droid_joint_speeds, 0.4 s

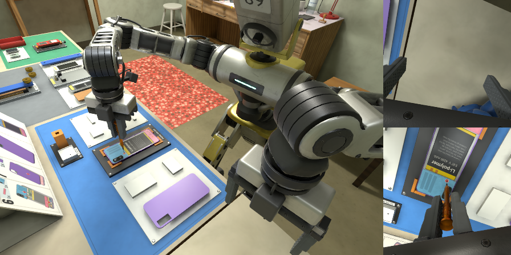R joints 110 38 -94 93 -74 97 -153, 459 -165 97, 0 0 -100, -48 88 0, 13. L joints 133 44 -114 88 -60 99 -141, 450 250 177, 0 0 -100, 0 100 0, 110. Torso joints 232. Base. Camera 661 275 523, -56 -49 -66, -68 73 4

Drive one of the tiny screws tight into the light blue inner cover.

[0.04, 0.01, -0.04, 0.01, 0.02, -0.02, 0.93, 1.00, 0.00, 0.00, 0.00, 0.00, 0.00, 0.00, 0.00, 0.00, 0.000, 0.000, 0.000, 0.000]
